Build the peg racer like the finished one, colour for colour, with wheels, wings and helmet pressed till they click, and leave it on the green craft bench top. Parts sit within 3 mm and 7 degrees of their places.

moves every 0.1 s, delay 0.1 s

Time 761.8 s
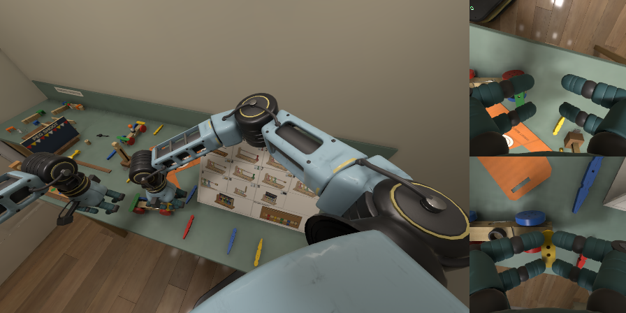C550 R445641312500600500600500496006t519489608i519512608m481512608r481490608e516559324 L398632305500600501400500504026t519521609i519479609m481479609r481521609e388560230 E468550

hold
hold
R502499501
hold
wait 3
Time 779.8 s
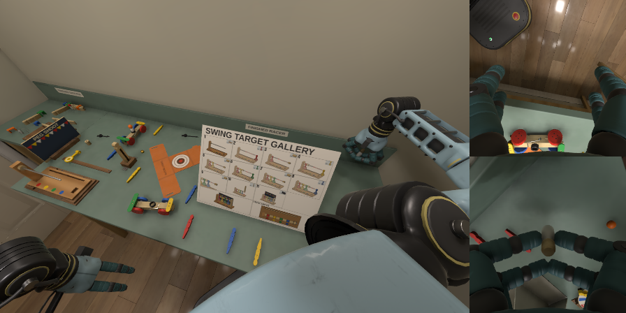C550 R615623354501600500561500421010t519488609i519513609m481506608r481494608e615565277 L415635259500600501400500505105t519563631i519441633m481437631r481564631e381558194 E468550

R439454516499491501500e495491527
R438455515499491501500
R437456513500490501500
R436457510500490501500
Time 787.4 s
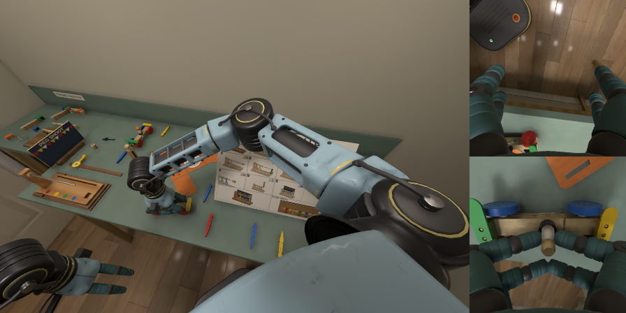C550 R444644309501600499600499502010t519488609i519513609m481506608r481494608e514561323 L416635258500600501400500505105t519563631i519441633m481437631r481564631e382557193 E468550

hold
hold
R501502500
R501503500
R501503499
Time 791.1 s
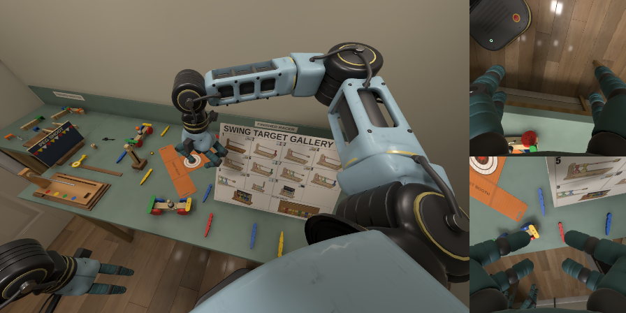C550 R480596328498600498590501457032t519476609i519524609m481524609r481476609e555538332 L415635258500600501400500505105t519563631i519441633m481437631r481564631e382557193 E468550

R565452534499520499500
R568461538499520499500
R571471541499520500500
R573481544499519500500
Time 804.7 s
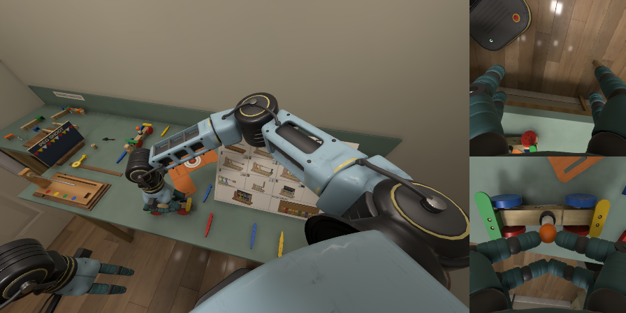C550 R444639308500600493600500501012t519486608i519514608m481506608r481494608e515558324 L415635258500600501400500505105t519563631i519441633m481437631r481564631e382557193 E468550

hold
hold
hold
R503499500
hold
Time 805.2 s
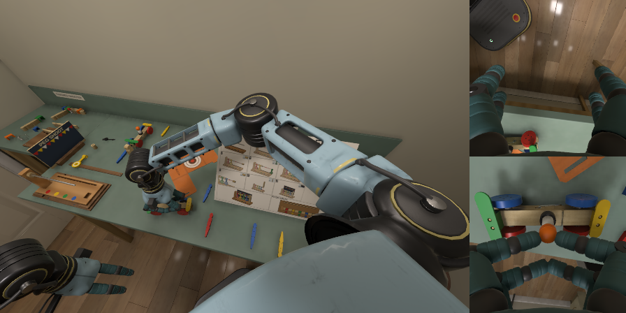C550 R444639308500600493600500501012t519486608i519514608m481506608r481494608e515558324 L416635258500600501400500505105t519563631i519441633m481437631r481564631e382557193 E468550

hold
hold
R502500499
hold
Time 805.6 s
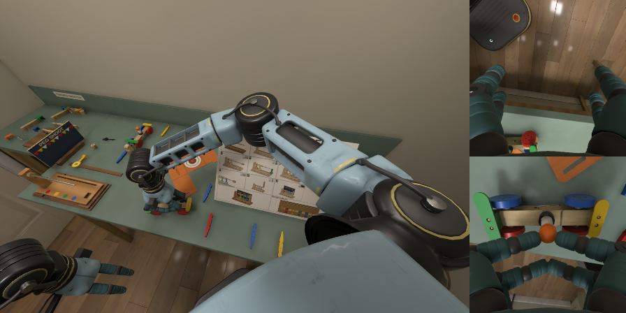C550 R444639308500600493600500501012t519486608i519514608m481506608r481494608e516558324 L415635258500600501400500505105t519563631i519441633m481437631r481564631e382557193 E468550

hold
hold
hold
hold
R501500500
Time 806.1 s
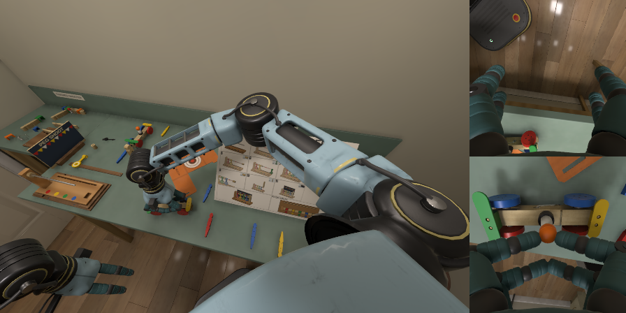C550 R444639308500600493600500501012t519486608i519514608m481506608r481494608e516558324 L415635258500600501400500505105t519563631i519441633m481437631r481564631e382557193 E468550

R501501500
hold
hold
hold
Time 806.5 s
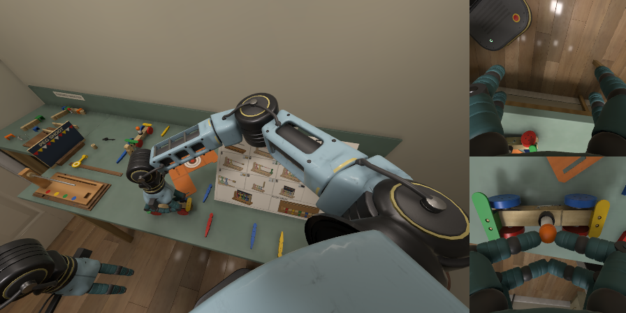C550 R444639308500600493600500501012t519486608i519514608m481506608r481494608e516559324 L415635258500600501400500505105t519563631i519441633m481437631r481564631e382557193 E468550

Rt500502500i500495497m500496498r500504498
Rt500507496i500489491m500490492r500510492
Rt500513490i500481482m500482482r500518483
R501501500t500517484i500477474m500478473r500522474
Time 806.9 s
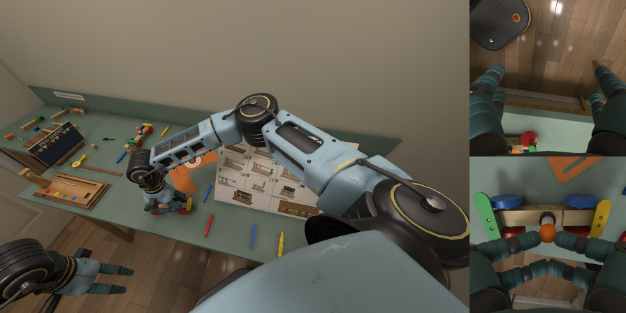C550 R444639308500600493600500501009t519487608i519513607m481505608r481495608e516559324 L415635258500600501400500505105t519563631i519441633m481437631r481564631e382557193 E468550

R502504500t500511490i500484486m500480477r500520478
R502506500t500508494i500489495m500479480r500520480
R501507499t500500505i500503509m500500502r500500502
R501508499i500502508
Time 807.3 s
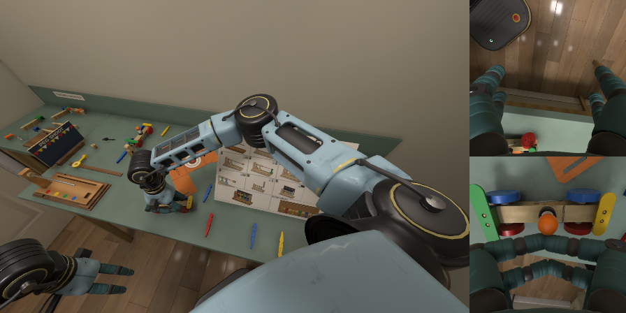C550 R444641308500600493600500501000t519494604i519503601m481505608r481495607e516559324 L416635258500600501400500505105t519563631i519441633m481437631r481564631e382557193 E468550

R501508499t500502503i500500506r500501501
R501506500t500504497i500495498m500491493r500509494
Rt500512489i500485487m500481482r500519482
R502501500t500517481i500479475m500475470r500524470
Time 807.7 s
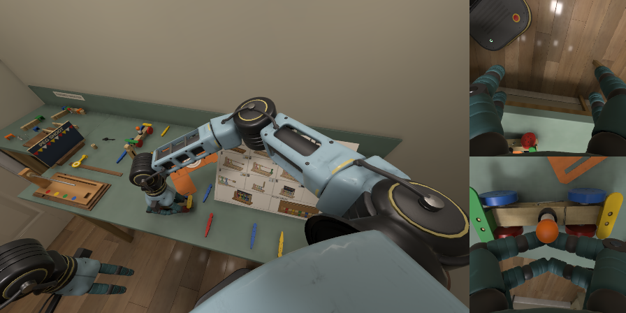C550 R444643308500600493600500501000t519493609i519504607m481506610r481495610e515561324 L416635258500600501400500505105t519563631i519441633m481437631r481564631e382557193 E468550

R502500499i500479476m500476469r500524470
Ri500480478m500476470
Rt500514486i500482481m500478473r500522474
R501499500t500511489i500486485m500481478r500518479
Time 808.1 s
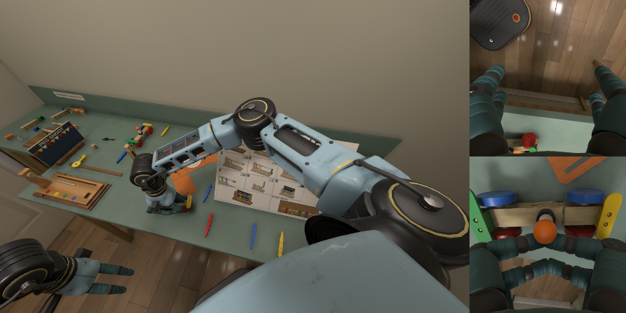C550 R444643308500600493600500501000t519494608i519503605m481504609r481496609e515561324 L416635258500600501400500505105t519563631i519441633m481437631r481564631e382557193 E468550

Rt500508492i500489490m500485483r500515484
Rt500505494i500493493m500489487r500511488
Rt500502497i500498497m500493492r500506493
Rt500499500i500503501m500498497r500501497
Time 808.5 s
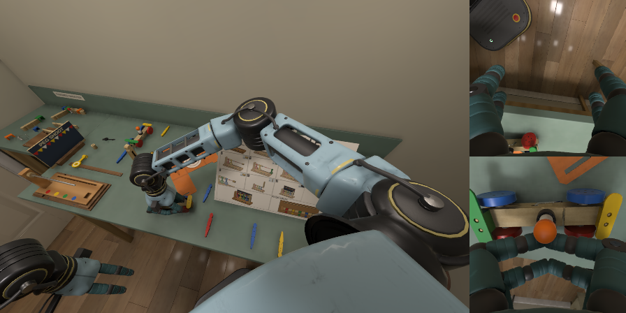C550 R444643308500600493600500501000t519493607i519503605m481505608r481495608e515561324 L415635258500600501400500505105t519563631i519441633m481437631r481564631e382557193 E468550

Rt500497501i500505503m500501500r500499500
Rr500499500
Rt500501498i500500499m500497496r500503496
Rt500509492i500488489m500487486r500513487
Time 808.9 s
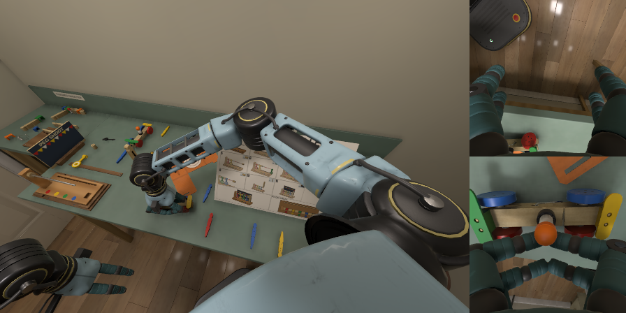C550 R444643308500600493600500501001t519491608i519508607m481507609r481493608e515561324 L415635258500600501400500505105t519563631i519441633m481437631r481564631e382557193 E468550

Rt500515485i500480478m500481475r500519476
Rt500514487i500481479m500480475r500520476
Ri500482482m500480478r500520478
Rt500513489m500480478r500520479
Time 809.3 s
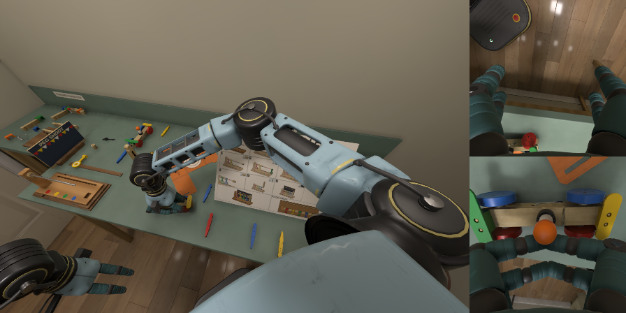C550 R444643308500600493600500501000t519495604i519503603m481505605r481496604e515561324 L416635258500600501400500505105t519563631i519441633m481437631r481564631e382557193 E468550

Ri500482482m500479478
Rt500514489i500481482r500521479
Rt500514488m500478477
R502500498t500513488i500482482m500479477r500520478
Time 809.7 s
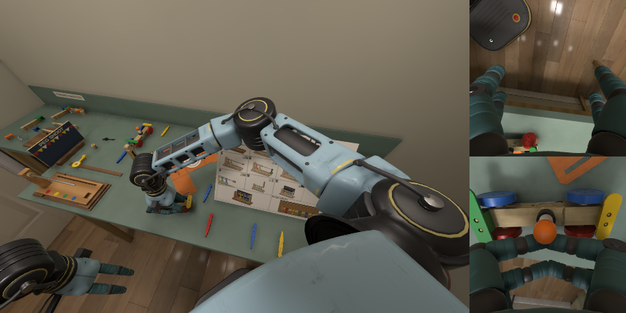C550 R444643308500600493600500501000t519495606i519503604m481505606r481496606e515561324 L416635258500600501400500505105t519563631i519441633m481437631r481564631e382557193 E468550

R502500497t500511490i500485485m500482481r500517482
R502500496t500508493i500489489m500485485r500514486
R501499496t500505495i500493493m500489489r500510490
R501499495t500502498i500497496m500493493r500506494
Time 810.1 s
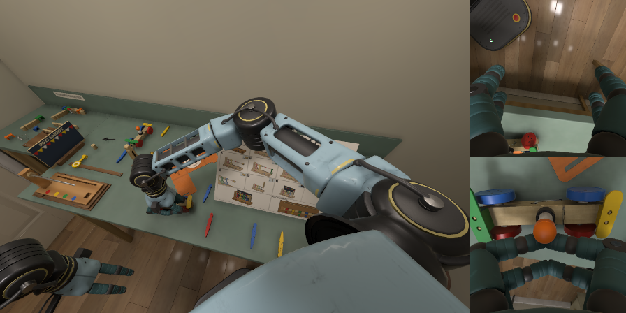C550 R445644307500600493600500501000t519494606i519504605m481505607r481496606e515561324 L416635258500600501400500505105t519563631i519441633m481437631r481564631e382557193 E468550

R501499495t500499500i500501500m500498497r500502498
R501498494t500496502i500506503m500503501r500497501
R502496495t500496502
R502493497t500499500i500501501m500500499r500500499
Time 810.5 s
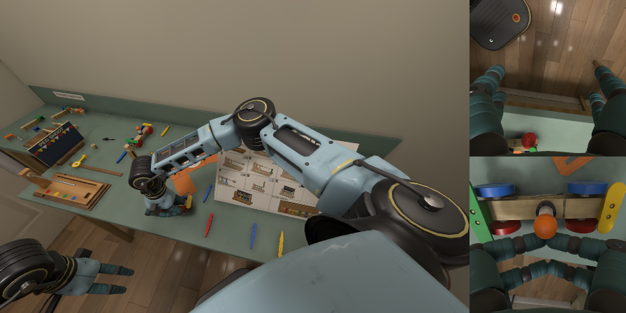C550 R444643306500600493600500501000t519491607i519507606m481507607r481493607e515561323 L416635258500600501400500505105t519563631i519441633m481437631r481564631e382557193 E468550

R502491498t500508493i500489490m500489488r500511489
R501489499t500515486i500480479m500481477r500519478
R501487499t500514486i500481478m500481476r500519477
R501485500t500510491i500486485m500484482r500515483
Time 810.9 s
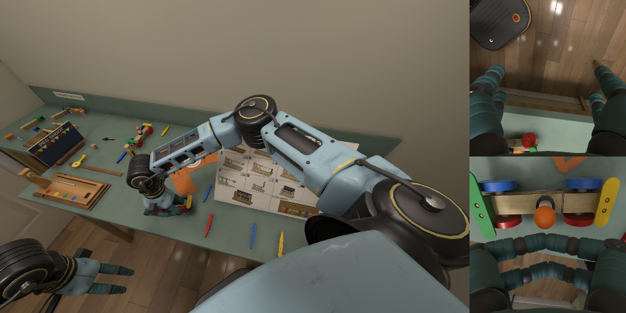C550 R445640305500600493600500501000t519494604i519504602m481505604r481496603e515559324 L415635258500600501400500505105t519563631i519441633m481437631r481564631e382557193 E468550

R501485501t500507495i500489491m500488488r500512489
R501486502t500504497i500493494m500491492r500508493
R502488502t500501499i500497497m500495495r500504496
Rt500498501i500501500m500499499r500501499
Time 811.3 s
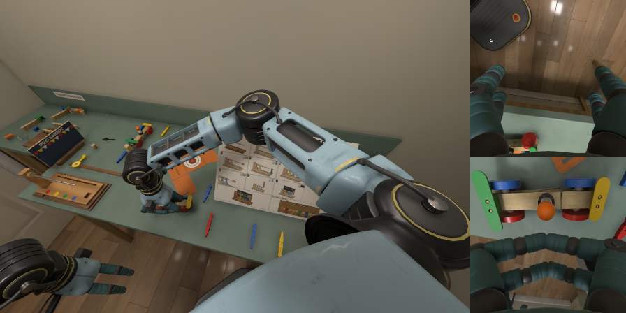C550 R444636306500600493600500501000t519494605i519504603m481505604r481495603e516557325 L416635258500600501400500505105t519563631i519441633m481437631r481564631e382557193 E468550

Rt500495502i500506503m500502502r500497502
R501498500t500495504i500507505m500504504r500496504
Rt500498501i500504502m500501501r500499501
Rt500508494i500490491m500490490r500510491
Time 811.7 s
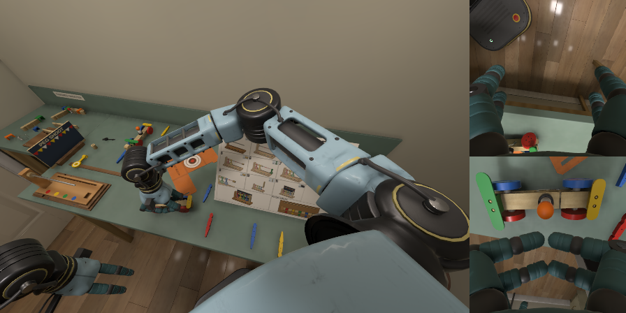C550 R445634306500600493600500501004t519489608i519509606m481508606r481492606e516556325 L415635258500600501400500505105t519563631i519441633m481437631r481564631e382557193 E468550

Rt500515486i500480479m500481479r500519479
Rt500515486i500480478m500481477r500518478
Rt500510492i500486488m500485484r500514485
R501500502t500507495i500490492m500489489r500511490
R501500505t500504497i500494495m500492493r500507494
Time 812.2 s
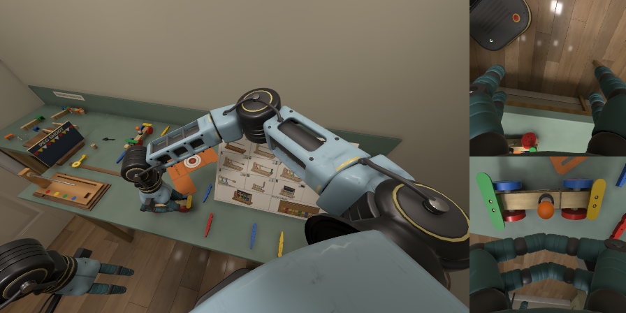C550 R444634306500600493600500501000t519494604i519504602m481505603r481496602e516556325 L415635258500600501400500505105t519563631i519441633m481437631r481564631e382557193 E468550

R501500509t500501499i500498498m500495497r500504497
R501500511t500498501i500502501m500499500r500501500
R501502510t500495503i500506504m500503503r500497503
R501503508t500494504i500507505m500504504r500496504
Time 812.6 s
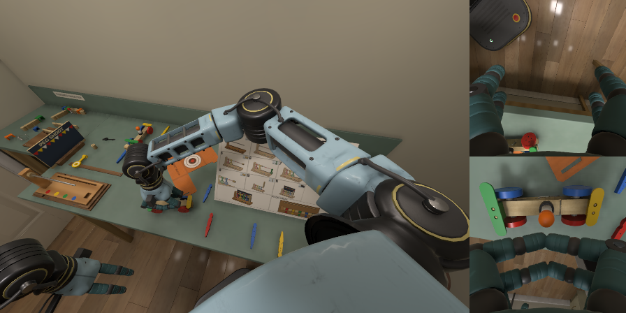C550 R444635309500600493600500501000t519492605i519505603m481506604r481494604e516556325 L415635258500600501400500505105t519563631i519441633m481437631r481564631e382557193 E468550

R501504505t500497502i500505503m500502502r500498502
R501503503t500507494i500491492m500490491r500510492
R501503501t500515486i500481480m500480479r500520480
Rt500516485i500479477m500480476r500520477
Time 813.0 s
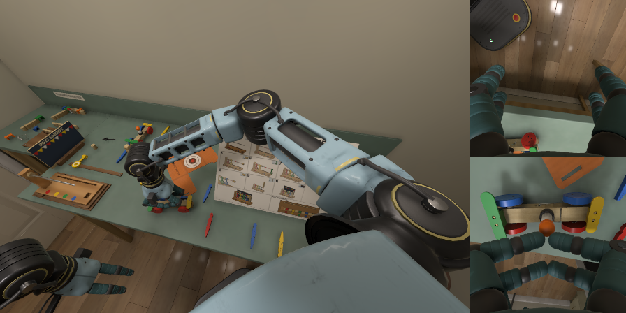C550 R444636311500600493600500501000t519492605i519506603m481505604r481495604e517557325 L416635258500600501400500505105t519563631i519441633m481437631r481564631e382557193 E468550

Rt500510491i500486487m500484482r500516482
Rt500507494i500490492m500487487r500513487
Rt500504497i500493495m500491491r500509492
Rt500501499i500497498m500495495r500505495
Rt500498501i500501501m500498499r500501499
R502501499t500496503i500506504m500502502r500498502
R502502499t500495503i500508505m500504503r500496503
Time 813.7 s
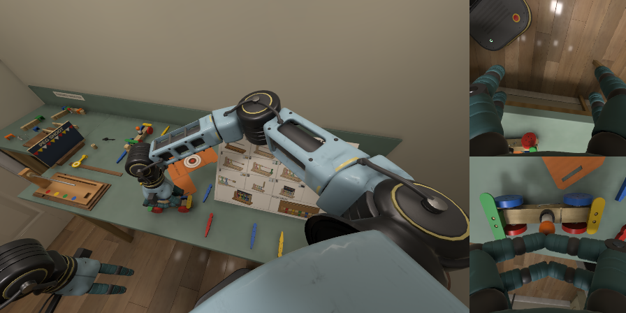C550 R444636311500600493600500501000t519492605i519505603m481506605r481494604e516557325 L415635258500600501400500505105t519563631i519441633m481437631r481564631e382557193 E468550

R502503499t500497502i500505503m500502502r500498502
R501504499t500507495i500491493m500491492r500509492
R501504499t500515486i500481480m500482479r500518480
R501504500t500516485i500479478m500479476r500520477
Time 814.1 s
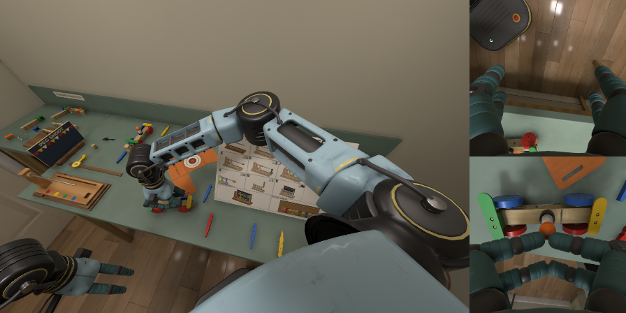C550 R444638310500600493600500501000t519492605i519506603m481506605r481495604e516558325 L415635258500600501400500505105t519563631i519441633m481437631r481564631e382557193 E468550

R502504500t500512490i500484486m500481481r500519482
R502504500t500512490i500483486m500480482r500519483
Rt500513490i500483485m500480481r500520482
Ri500482485m500479478r500520480
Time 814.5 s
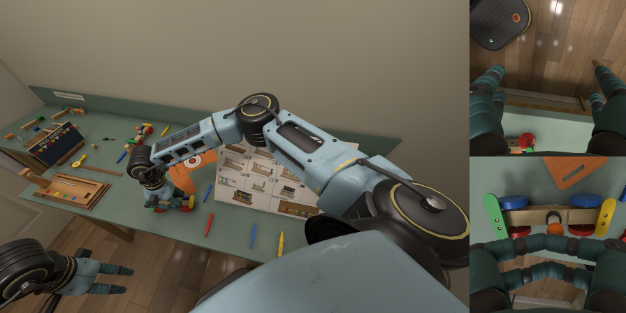C550 R444639311500600493600500501000t519494604i519503602m481505605r481496604e516559325 L415635258500600501400500505105t519563631i519441633m481437631r481564631e382557193 E468550

Rm500478476r500521478
Rt500514489i500482484
Rr500522477
Rr500521477
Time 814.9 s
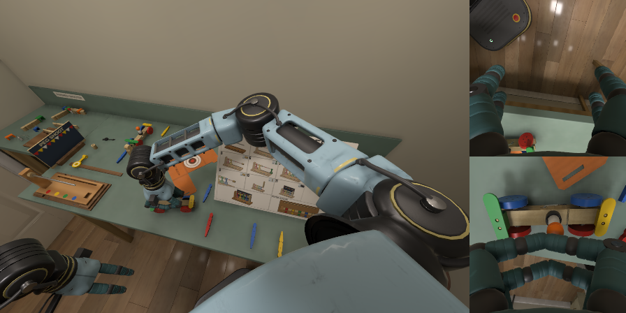C550 R444638311500600494600500501000t519494605i519503603m481505607r481496606e516559325 L415635258500600501400500505105t519563631i519441633m481437631r481564631e382558193 E468550

Rt500511490i500484486m500480478r500519480
Rt500509493i500488490m500483482r500516484
R502502500t500506495i500491493m500487486r500512488
R502499500t500503498i500496497m500491491r500508492
R502495500t500499500i500500501m500495495r500504496
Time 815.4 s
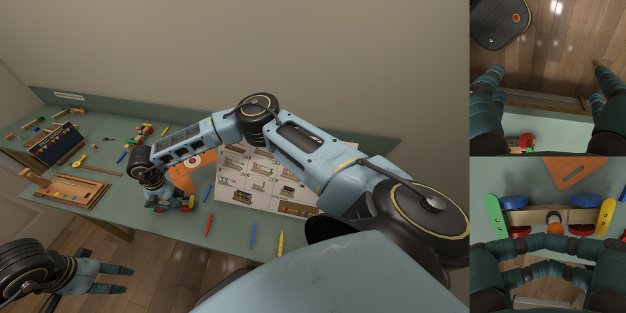C550 R444638311500600494600500501000t519494605i519503603m481505607r481496606e516559325 L415635258500600501400500505105t519563631i519441633m481437631r481564631e382557193 E468550

R502491500t500497502i500504504m500500499r500499500
R503485499t500496502i500506504m500503500r500497501
R505480499t500497502m500502500
R506478499t500505496i500494495m500493493r500507493
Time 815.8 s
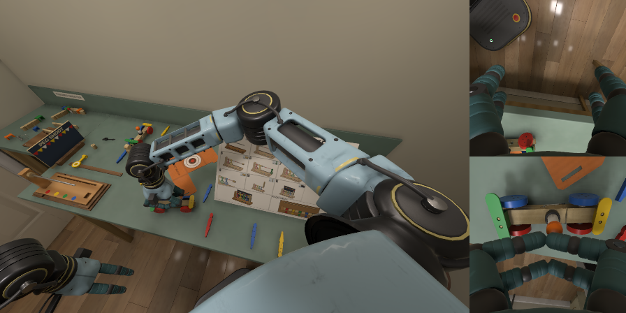C550 R445636311500600493600500501000t519491607i519507606m481507607r481493607e517557325 L416635258500600501400500505105t519563631i519441633m481437631r481564631e382557193 E468550

R507477500t500513489i500483484m500483482r500517482
R507481500t500516484i500479476m500480474r500520475
Rt500512489i500484483m500483479r500517480
R503494500t500508493i500488489m500486485r500513486
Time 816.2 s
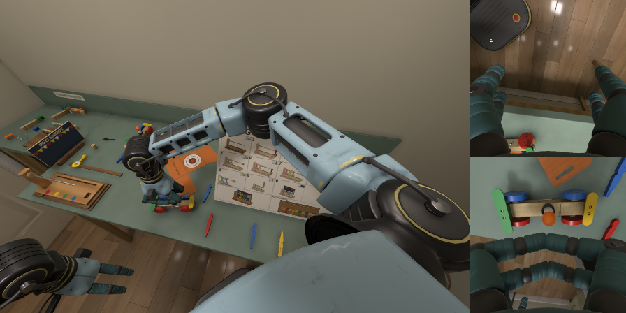C550 R446629311500600493600500501000t519494604i519503602m481505604r481496603e519554327 L415635258500600501400500505105t519563631i519441633m481437631r481564631e382557193 E468550

Rt500505496i500492493m500490490r500509491
Rt500502498i500495496m500494494r500506495
Rt500499500i500500499m500497497r500502498
Rt500494509i500497502m500498502r500502502
Rt500509507i500496502m500497503r500503502
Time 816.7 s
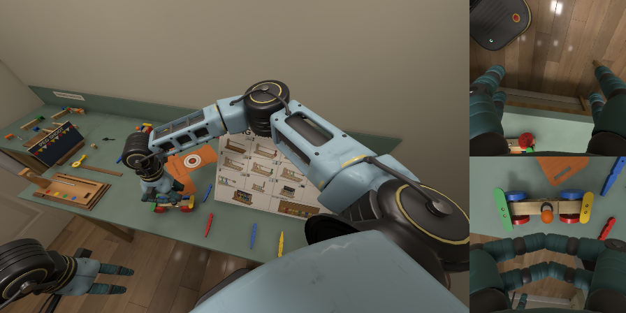C550 R446628311500600493600500501000t519493605i519504603m481506604r481495604e520553327 L415635258500600501400500505105t519563631i519441633m481437631r481564631e382557193 E468550

Rt500509507i500495502m500496503r500504502
Rt500510506i500494502m500495502r500505502
Rt500505507i500494502m500494502r500506502
Rt500502508i500493502m500494502r500506502
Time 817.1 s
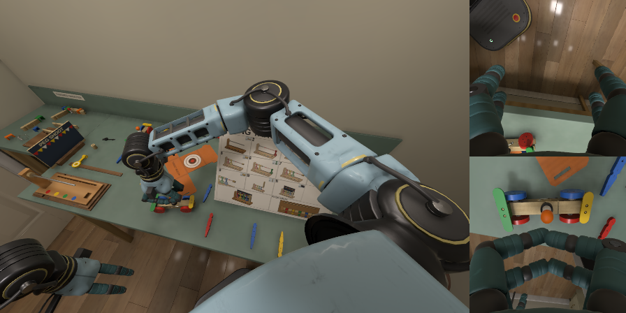C550 R446628311500600493600500501000t519495617i519505610m481506610r481494609e520553327 L415635258500600501400500505105t519563631i519441633m481437631r481564631e382557193 E468550

Rt500498509i500493502m500493502r500507502
Rt500495508i500492502m500493502r500507502
Rt500497505i500492501m500492502r500508502
Ri500495503m500492502r500508502
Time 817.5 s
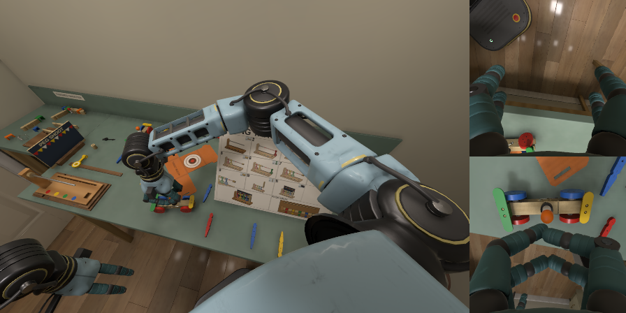C550 R446628311500600493600500501000t519492629i519501615m481506617r481494616e520553327 L415635258500600501400500505105t519563631i519441633m481437631r481564631e382557193 E468550

Ri500498504m500492502r500508502
Ri500500505m500494502r500506502
Rt500502500i500502506m500495503r500505503
Ri500503505m500497503r500503503
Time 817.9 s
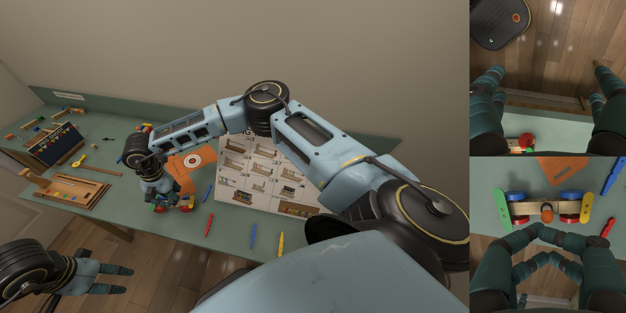C550 R446628311500600493600500501000t518489632i519497619m481506624r481494623e520553327 L415635258500600501400500505105t519563631i519441633m481437631r481564631e382557193 E468550

Rt500503499i500505506m500499504r500501504
Rt500493499i500514508m500511504r500488505
Ri500519508
Rr500490502
